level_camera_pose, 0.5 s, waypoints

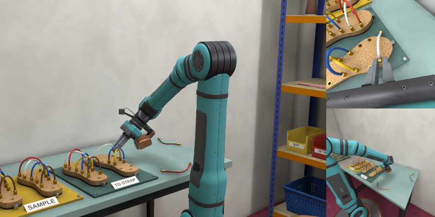R -195 557 1791, -64 73 -23, -39 -5 92, 10. Camera 627, 0 21 98, 100 -1 0
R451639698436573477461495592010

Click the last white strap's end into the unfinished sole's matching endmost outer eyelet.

R451643698435573476461495592000
